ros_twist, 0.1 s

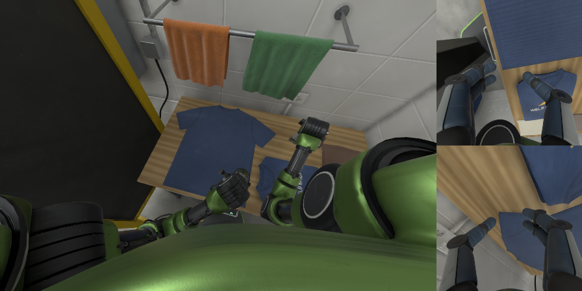R 444 -482 1014, 19 -7 -98, -61 77 -17, 44, tips 0 -31 145, 12 30 147, -12 30 147. L 226 -108 1013, 0 0 -100, 78 -63 0, 45, tips 0 32 145, 12 -30 147, -12 -30 147. Base. Head -8 62. Camera 96 -10 1676, 47 -6 -88, -14 -99 0

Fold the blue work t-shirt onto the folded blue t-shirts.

right_twist: {linear: {x: -0.004, y: 0.001, z: -0.090}, angular: {x: 0.00, y: 0.00, z: 0.00}}
right_gripper: {position: 0.044}
right_thumb: {thumb_x: 0.000, thumb_y: 0.000, thumb_z: 0.000}
right_index: {index_x: 0.000, index_y: 0.000, index_z: 0.000}
right_middle: {middle_x: 0.000, middle_y: 0.000, middle_z: 0.000}
left_twist: {linear: {x: 0.000, y: 0.001, z: -0.087}, angular: {x: 0.00, y: 0.00, z: 0.00}}
left_gripper: {position: 0.045}
left_thumb: {thumb_x: 0.000, thumb_y: 0.000, thumb_z: 0.000}
left_index: {index_x: 0.000, index_y: 0.000, index_z: 0.000}
left_middle: {middle_x: 0.000, middle_y: 0.000, middle_z: 0.000}
cmd_vel: {linear: {x: 0.000, y: 0.000}, angular: {z: 0.00}}
head: {pan: 0.00, tilt: 0.00}
